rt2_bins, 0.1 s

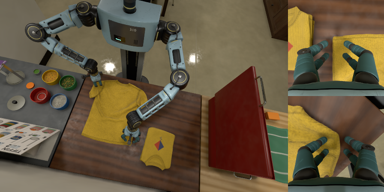R 262 -201 799, 0 0 -100, -87 -49 0, 41, tips 19 -29 131, 19 28 131, -19 28 131, -19 -28 131. L 630 141 881, 34 0 -94, -1 -100 0, 36, tips 19 26 131, 19 -26 130, -19 -26 131, -19 26 131. Base. Camera 711 149 1783, -39 2 -92, -19 98 10

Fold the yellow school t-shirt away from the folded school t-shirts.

0 128 128 127 128 128 128 163 128 128 128 128 128 128 128 128 128 128 128 128 128 128 128 128 128 128 173 128 128 128 128 128 128 128 128 128 128 128 128 128 128 128
